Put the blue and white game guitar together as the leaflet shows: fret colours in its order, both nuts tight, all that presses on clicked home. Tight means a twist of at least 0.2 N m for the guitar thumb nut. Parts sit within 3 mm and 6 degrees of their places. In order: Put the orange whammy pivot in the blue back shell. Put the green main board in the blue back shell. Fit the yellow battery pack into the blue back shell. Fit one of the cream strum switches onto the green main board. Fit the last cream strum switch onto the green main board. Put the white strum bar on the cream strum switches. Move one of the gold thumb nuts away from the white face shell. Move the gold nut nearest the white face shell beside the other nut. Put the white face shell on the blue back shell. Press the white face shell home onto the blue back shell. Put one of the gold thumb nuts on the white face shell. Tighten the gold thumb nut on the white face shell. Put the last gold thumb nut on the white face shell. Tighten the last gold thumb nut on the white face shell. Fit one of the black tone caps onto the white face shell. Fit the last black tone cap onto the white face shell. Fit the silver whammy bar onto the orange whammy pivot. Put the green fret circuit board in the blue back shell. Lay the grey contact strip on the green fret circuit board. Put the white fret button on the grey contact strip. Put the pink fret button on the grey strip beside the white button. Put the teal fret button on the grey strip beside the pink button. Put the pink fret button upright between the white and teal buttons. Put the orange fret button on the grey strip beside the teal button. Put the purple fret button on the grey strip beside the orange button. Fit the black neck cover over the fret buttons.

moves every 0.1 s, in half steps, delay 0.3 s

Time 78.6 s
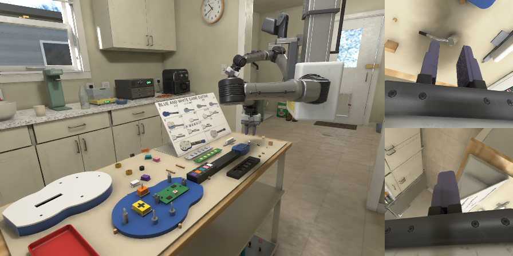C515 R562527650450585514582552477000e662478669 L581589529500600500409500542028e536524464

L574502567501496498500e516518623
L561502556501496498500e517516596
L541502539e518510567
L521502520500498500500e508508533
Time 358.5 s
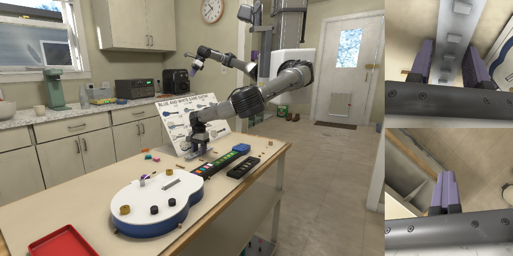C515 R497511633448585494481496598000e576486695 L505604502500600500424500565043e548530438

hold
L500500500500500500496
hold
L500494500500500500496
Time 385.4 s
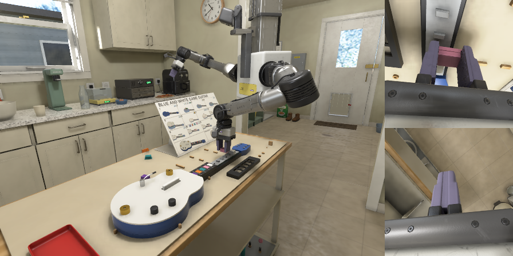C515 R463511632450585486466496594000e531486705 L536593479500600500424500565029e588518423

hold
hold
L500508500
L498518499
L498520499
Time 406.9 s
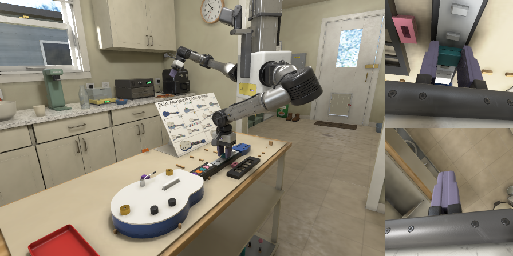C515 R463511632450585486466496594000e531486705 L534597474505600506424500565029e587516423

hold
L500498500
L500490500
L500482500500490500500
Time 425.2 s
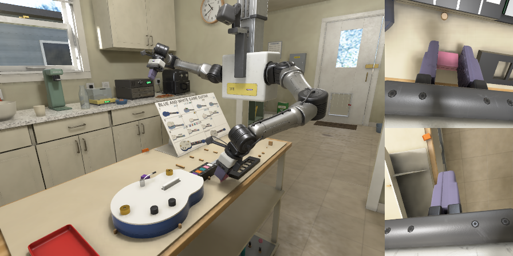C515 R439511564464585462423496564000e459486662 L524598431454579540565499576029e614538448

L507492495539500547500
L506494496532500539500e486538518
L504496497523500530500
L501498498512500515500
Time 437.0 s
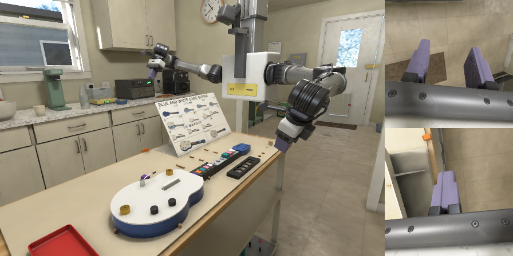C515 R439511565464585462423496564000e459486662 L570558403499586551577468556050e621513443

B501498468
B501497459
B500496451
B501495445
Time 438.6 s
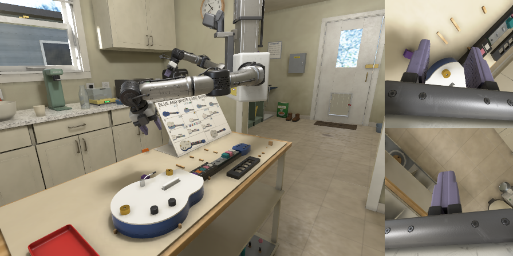C515 R454511672448585494483496598000e534486733 L449558464533586540594468493050e515513462

B503497440
B503498448
B503498455
B503498463
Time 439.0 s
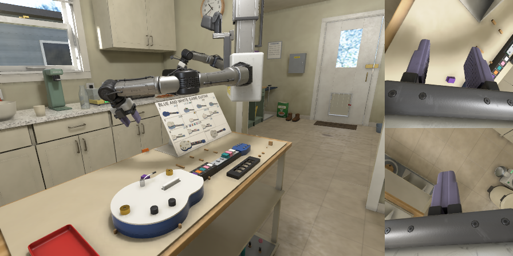C515 R473511700448585506505496600000e561486742 L423558499541586532590468472050e488513479

B502499472
B501500481
B501500491
hold
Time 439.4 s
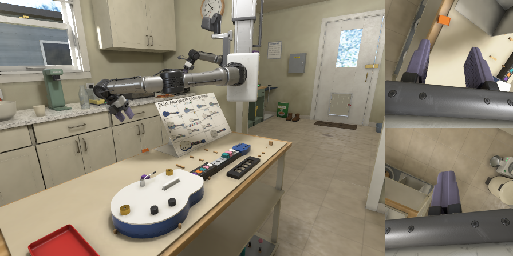C515 R483511711449585511514496599000e578486744 L414558515543586528587468463050e474513492

hold
hold
hold
R500506500 L500506500
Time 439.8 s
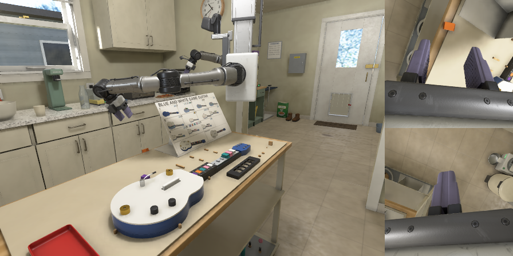C515 R485511712449585512516496599000e580486744 L412558518544586527587468462050e473513493

R500518500e500518500 L500518500e500518500
R500536500e500536500 L500536500e500536500
R500548500e500546500 L500548500e500546500
R500550500e500548500 L500550500e500548500
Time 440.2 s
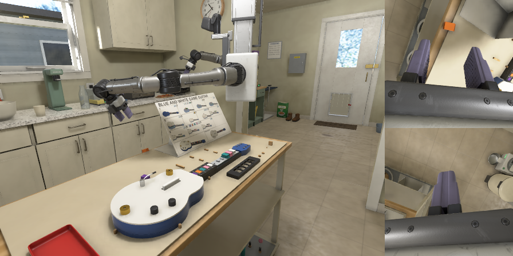C515 R485514712449585512516496599000e580487744 L412561518544586527587468462050e473514493

R500548500e500548500 L500548500e500546500
R500542500e500544500 L500542500e500544500
R500528500e500536500 L500528500e501536498
L500512500
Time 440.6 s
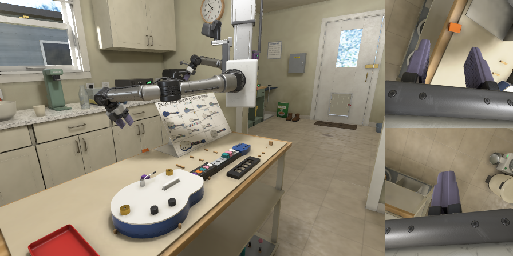C515 R485524712449585512516496599000e580498744 L412571518544586527587468462050e472525493

hold
hold
hold
hold
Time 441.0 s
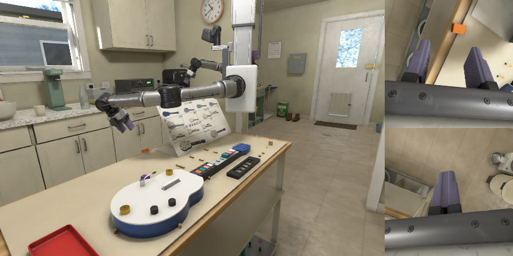C515 R485527712449585512516496599000e580502744 L412574518544586527587468462050e473529493

L513512500
L529524501
L547540501
L558550505
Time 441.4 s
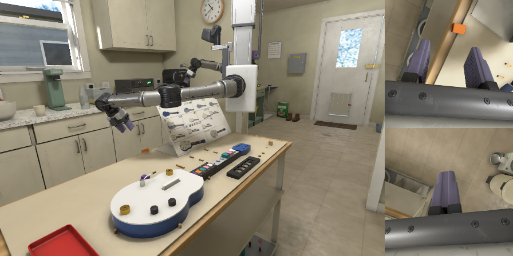C515 R485527712449585512516496599000e580502744 L413575518544586527587468462050e473530492

L558550505
L550544503501502498500
L535530502
L520518501
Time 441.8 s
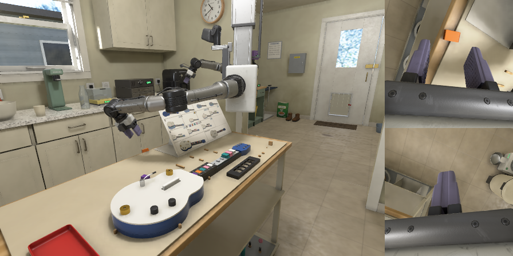C515 R485527712449585512516496599000e580502744 L426586519544586526587468462050e481534481

L509508500
hold
hold
hold
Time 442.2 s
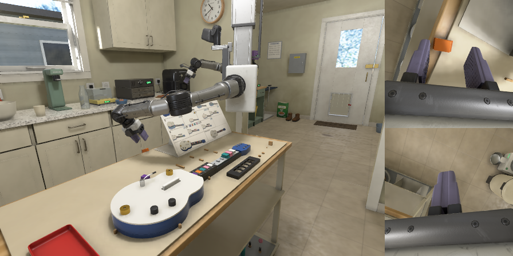C515 R485527712449585512516496599000e580502744 L430590519544586526586467461050e484535478

hold
L499510497
L498524495498500499500
L498538490496502496500
L501548489496502494500
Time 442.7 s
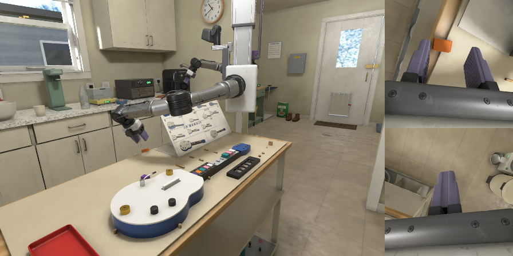C515 R485527712449585512516496599000e580502744 L430591518544586526586467461050e484536478

L506542496497502496500e496510507
L511532501e500504500
L510518503498500499500
L505510503
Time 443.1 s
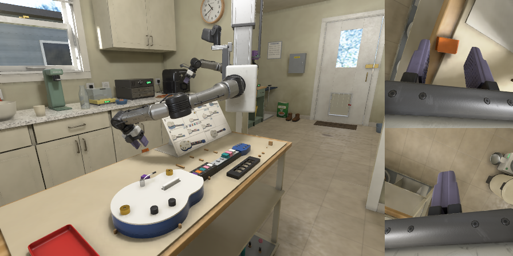C515 R485527712449585512516496599000e580502744 L430600517548585524585463461050e483539480

hold
L500502500
hold
hold
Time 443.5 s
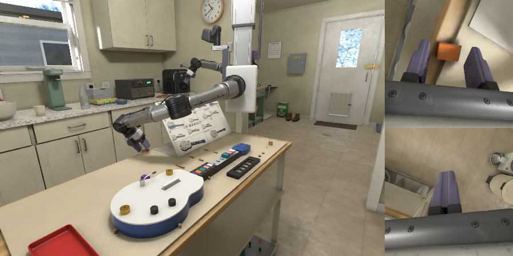C515 R485527712449585512516496599000e580503744 L431602517548585523584463461050e483539480

hold
L502500501500500500460
L500500500500500500460
L500500500500500500460
hold
L500500500500500500460
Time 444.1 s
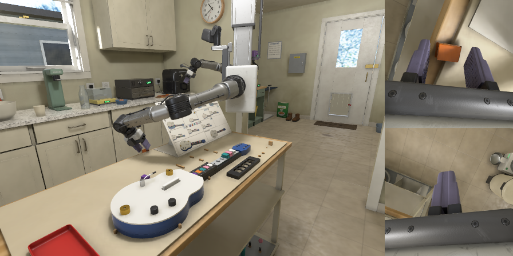C515 R485527712449585512516496599000e580503744 L432602517548585523584463461050e483539480

L500500500500500500464
hold
hold
hold
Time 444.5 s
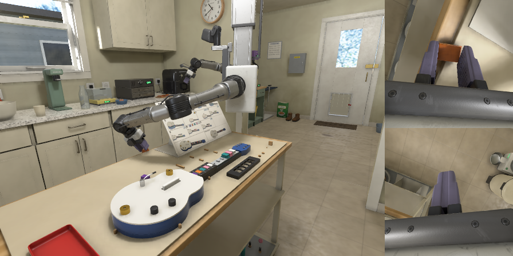C515 R485527712449585512516496599000e580503744 L432602517548585523584463461029e483539480

L500492500
L501482498
L502466487
L504452475
L508448453
L513452430
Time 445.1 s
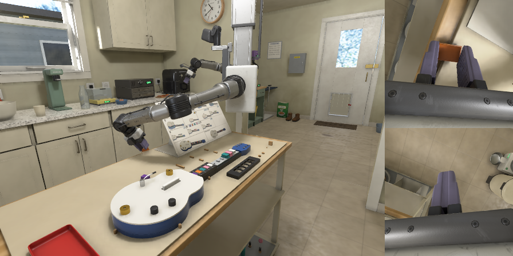C515 R485527712449585512516496599000e580503744 L432599516548585523584463461029e484538479

L517460419
L518468415
L517474419
L514478429
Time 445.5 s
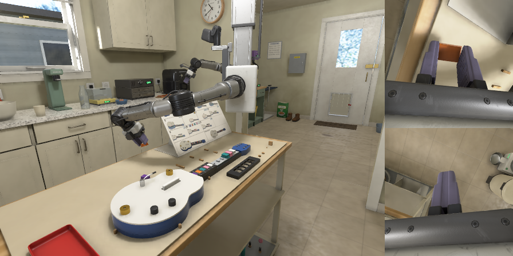C515 R485527712449585512516496599000e580503744 L434588503548585523584463461029e490534472

L509484451
L506490471
L502496487
hold
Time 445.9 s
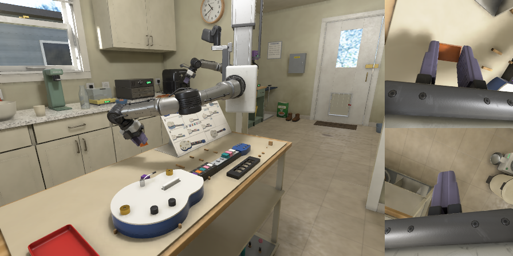C515 R485527712449585512516496599000e580503744 L437583488548585524585463461029e495532467

hold
hold
B499500504
B497501514
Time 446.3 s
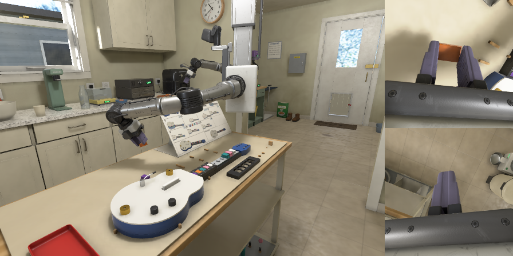C515 R485527712449585512516496599000e580503744 L438583486548585523584463461029e496531466

B494503528
B490505542
B487507553
B486508562
B485509569
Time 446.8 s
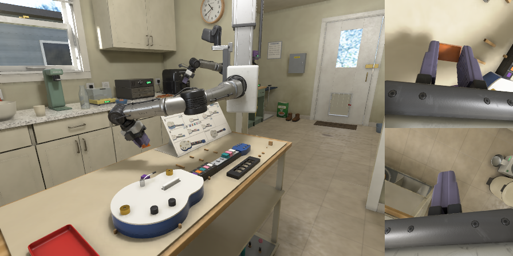C515 R478527703448585508508496600000e570503742 L448583474546585527587463468029e508531459

B485511571
B486512571
B487511567
B489510560
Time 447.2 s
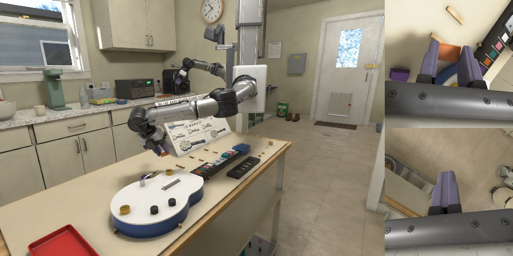C515 R465527679448585499491496599000e546503731 L476583448540585535591463484029e542531441

B492510550
B494508538
B496505524
B499502510
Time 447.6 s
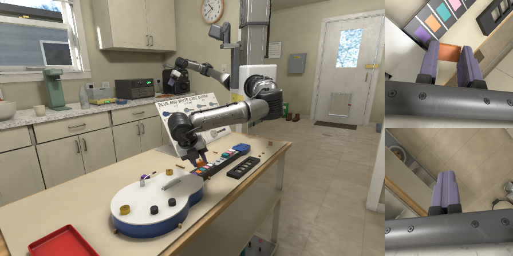C515 R455527646450586488470496595000e525503717 L515583423532585542593463503029e575531431

hold
hold
hold
hold
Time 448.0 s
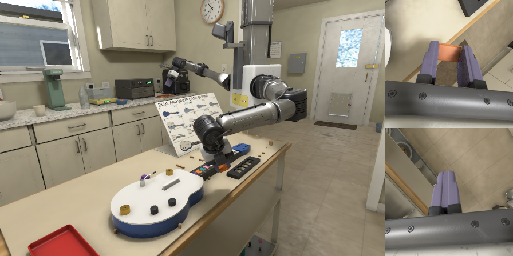C515 R453527639450585486466496594000e520503713 L523583418530585544593463507029e583531430

L504504522503510504500
L505508547506520510500
L509512572508530515500
L514512588511538519500
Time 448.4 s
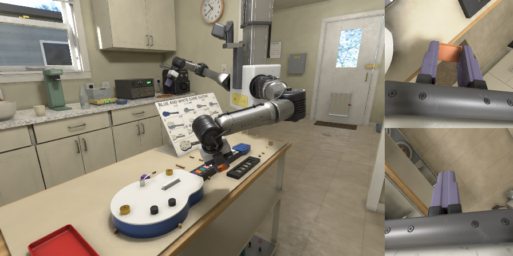C515 R453527639450585485466496594000e520503713 L523583420531585543593464504029e584532430

L515514595512542520500
L513514598513542518500
L513514598513542518500
L512514596513542518500
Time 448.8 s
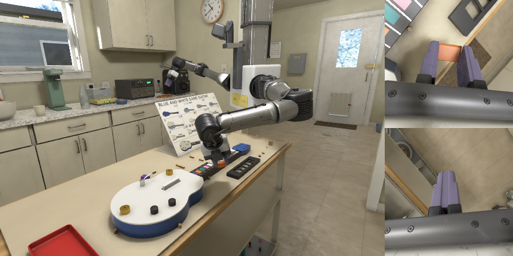C515 R453527639450585485466496594000e520503713 L525585435531586541595475481029e591532429

L514514592513540518500
L511512584512536515500
L508510560510526512500e496500500
L504506536505516507500e491494500
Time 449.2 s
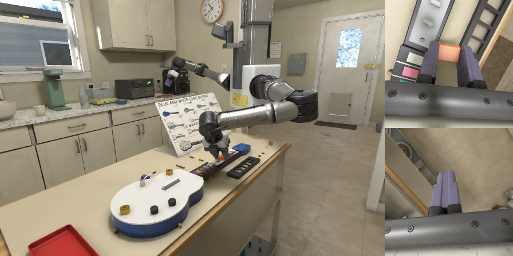C515 R453527639450585486466496594000e520503713 L528589459532586539584492447029e593533429

L501502516503508504500e496496500
L500500504e500502500
hold
hold
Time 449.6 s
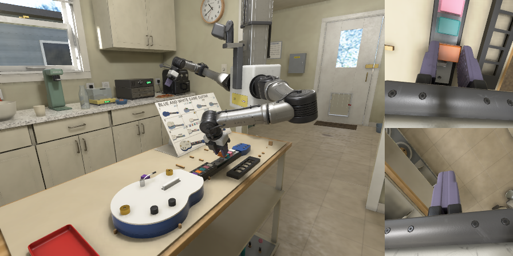C515 R453527639450585486466496594000e520503713 L530591468532587538576500435029e591533429

L500506500
L499516502
L499520502
L500518500
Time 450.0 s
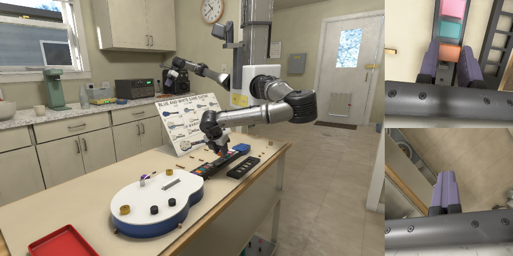C515 R453527639450585486466496594000e520503713 L530591468532587538576500435029e592533429

L500514500
L500510500
hold
hold
